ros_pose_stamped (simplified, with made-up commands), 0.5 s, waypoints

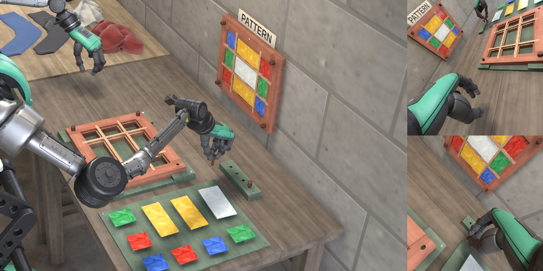R 616 -202 86, 1 -1 -100, 97 24 1, 2, tips 15 37 124, 24 52 125, 6 57 126, -10 42 57, -22 41 52. L 453 323 116, 0 0 -100, -70 71 0, 26, tips 15 -26 125, 24 -67 126, 7 -67 125, -10 -40 66, -22 -39 59. Base. Camera -174 -1449 1159, 43 71 -57, 88 -48 7
right_pose: {position: {x: 0.6164, y: -0.2024, z: 0.0857}, orientation: {x: 0.616, y: 0.788, z: 0.000, w: 0.007}}
right_gripper: {position: 0.0023}
right_thumb: {thumb_x: 0.0152, thumb_y: 0.0372, thumb_z: 0.1239}
right_index: {index_x: 0.0236, index_y: 0.0520, index_z: 0.1254}
right_middle: {middle_x: 0.0058, middle_y: 0.0569, middle_z: 0.1258}
right_ring: {ring_x: -0.0095, ring_y: 0.0415, ring_z: 0.0568}
right_little: {little_x: -0.0216, little_y: 0.0415, little_z: 0.0521}
left_pose: {position: {x: 0.4532, y: 0.3225, z: 0.1159}, orientation: {x: 0.378, y: -0.926, z: -0.001, w: 0.001}}
left_gripper: {position: 0.0262}
left_thumb: {thumb_x: 0.0151, thumb_y: -0.0261, thumb_z: 0.1246}
left_index: {index_x: 0.0237, index_y: -0.0675, index_z: 0.1259}
left_middle: {middle_x: 0.0066, middle_y: -0.0671, middle_z: 0.1255}
left_ring: {ring_x: -0.0098, ring_y: -0.0399, ring_z: 0.0657}
left_little: {little_x: -0.0217, little_y: -0.0392, little_z: 0.0595}
base: {forward: 0.0000, left: 0.0000, turn_left: 0.000}

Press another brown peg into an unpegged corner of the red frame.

right_pose: {position: {x: 0.5456, y: -0.1440, z: 0.0756}, orientation: {x: 0.508, y: 0.862, z: -0.002, w: 0.001}}
right_gripper: {position: 0.0000}
right_thumb: {thumb_x: 0.0161, thumb_y: 0.0474, thumb_z: 0.1204}
right_index: {index_x: 0.0230, index_y: 0.0486, index_z: 0.1240}
right_middle: {middle_x: 0.0056, middle_y: 0.0492, middle_z: 0.1225}
right_ring: {ring_x: -0.0096, ring_y: 0.0412, ring_z: 0.0571}
right_little: {little_x: -0.0212, little_y: 0.0413, little_z: 0.0526}
left_pose: {position: {x: 0.4532, y: 0.3222, z: 0.1158}, orientation: {x: 0.378, y: -0.926, z: -0.001, w: 0.001}}
left_gripper: {position: 0.0264}
left_thumb: {thumb_x: 0.0144, thumb_y: -0.0257, thumb_z: 0.1246}
left_index: {index_x: 0.0237, index_y: -0.0676, index_z: 0.1259}
left_middle: {middle_x: 0.0066, middle_y: -0.0670, middle_z: 0.1254}
left_ring: {ring_x: -0.0099, ring_y: -0.0406, ring_z: 0.0652}
left_little: {little_x: -0.0216, little_y: -0.0397, little_z: 0.0591}
base: {forward: 0.0001, left: 0.0003, turn_left: -0.001}
